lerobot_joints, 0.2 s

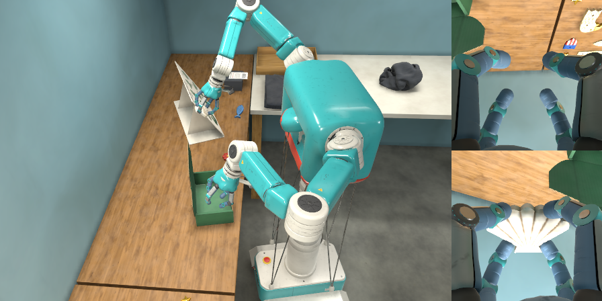R joints 122 70 -122 128 80 -52 28, 442 -250 1170, 42 0 -91, 52 82 25, 46, tips 0 -29 123, 30 0 123, 0 31 123, -30 0 123. L joints 79 74 -69 129 74 -79 21, 438 254 1167, 42 0 -91, -52 81 -25, 46, tips 0 29 123, 30 0 123, 0 -30 123, -30 0 123. Torso joints 594. Base. Camera 462 1056 2102, -6 -74 -67, -99 11 -4
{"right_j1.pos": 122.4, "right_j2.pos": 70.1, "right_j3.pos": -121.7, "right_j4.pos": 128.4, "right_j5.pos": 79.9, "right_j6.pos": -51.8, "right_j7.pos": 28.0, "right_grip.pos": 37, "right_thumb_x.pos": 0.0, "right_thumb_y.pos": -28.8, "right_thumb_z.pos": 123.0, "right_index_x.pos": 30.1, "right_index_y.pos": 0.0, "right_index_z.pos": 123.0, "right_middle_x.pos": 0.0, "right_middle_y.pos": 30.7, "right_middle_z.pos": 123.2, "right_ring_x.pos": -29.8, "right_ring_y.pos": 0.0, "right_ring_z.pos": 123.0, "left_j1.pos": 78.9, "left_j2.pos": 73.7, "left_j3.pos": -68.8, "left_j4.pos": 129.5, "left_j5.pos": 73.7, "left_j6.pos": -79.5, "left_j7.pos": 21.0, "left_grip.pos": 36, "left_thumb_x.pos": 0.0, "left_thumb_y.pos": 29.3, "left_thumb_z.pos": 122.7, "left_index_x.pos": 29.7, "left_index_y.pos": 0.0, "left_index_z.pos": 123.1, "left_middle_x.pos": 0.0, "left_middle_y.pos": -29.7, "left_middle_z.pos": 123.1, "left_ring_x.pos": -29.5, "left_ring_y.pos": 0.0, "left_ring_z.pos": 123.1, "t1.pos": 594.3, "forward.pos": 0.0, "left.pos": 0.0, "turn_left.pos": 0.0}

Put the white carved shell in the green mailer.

{"right_j1.pos": 119.6, "right_j2.pos": 67.0, "right_j3.pos": -121.3, "right_j4.pos": 127.5, "right_j5.pos": 78.7, "right_j6.pos": -49.4, "right_j7.pos": 23.4, "right_grip.pos": 25, "right_thumb_x.pos": 0.0, "right_thumb_y.pos": -13.4, "right_thumb_z.pos": 116.7, "right_index_x.pos": 8.1, "right_index_y.pos": -1.0, "right_index_z.pos": 114.0, "right_middle_x.pos": 0.0, "right_middle_y.pos": 8.6, "right_middle_z.pos": 114.0, "right_ring_x.pos": -7.8, "right_ring_y.pos": -1.0, "right_ring_z.pos": 114.1, "left_j1.pos": 78.8, "left_j2.pos": 73.7, "left_j3.pos": -68.8, "left_j4.pos": 129.3, "left_j5.pos": 73.7, "left_j6.pos": -79.4, "left_j7.pos": 20.8, "left_grip.pos": 36, "left_thumb_x.pos": 0.0, "left_thumb_y.pos": 28.7, "left_thumb_z.pos": 122.4, "left_index_x.pos": 30.0, "left_index_y.pos": 0.0, "left_index_z.pos": 122.8, "left_middle_x.pos": 0.0, "left_middle_y.pos": -29.9, "left_middle_z.pos": 122.5, "left_ring_x.pos": -30.0, "left_ring_y.pos": 0.0, "left_ring_z.pos": 123.2, "t1.pos": 594.3, "forward.pos": -0.2, "left.pos": 0.0, "turn_left.pos": 0.0}
